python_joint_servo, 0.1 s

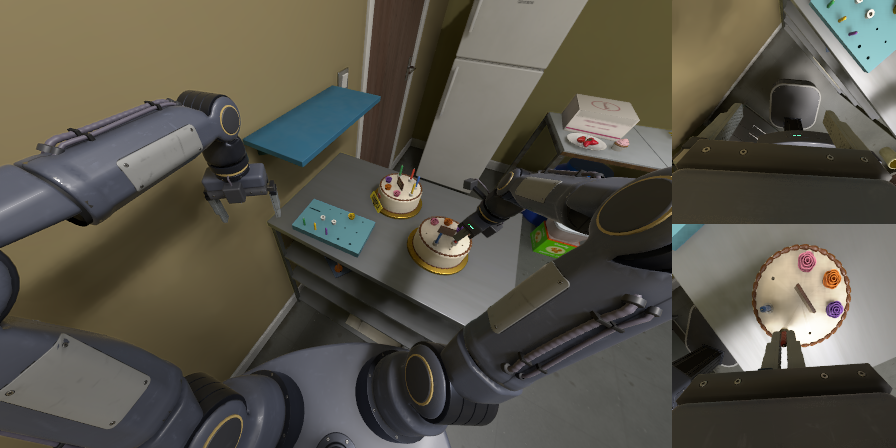R joints 9 11 -27 102 -1 51 -63, 396 -431 159, 19 9 -98, 44 -90 0, 7. L joints -28 16 -5 87 -17 86 26, 424 137 309, 0 0 -100, 0 -100 0, 110. Torso joints 535. Base. Camera 48 -11 694, 63 -9 -77, -13 -99 0
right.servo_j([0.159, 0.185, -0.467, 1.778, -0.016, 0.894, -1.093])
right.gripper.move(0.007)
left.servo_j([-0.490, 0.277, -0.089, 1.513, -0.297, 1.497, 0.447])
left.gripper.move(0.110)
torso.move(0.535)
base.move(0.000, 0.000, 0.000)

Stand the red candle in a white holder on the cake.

right.servo_j([0.160, 0.184, -0.467, 1.778, -0.015, 0.894, -1.095])
right.gripper.move(0.000)
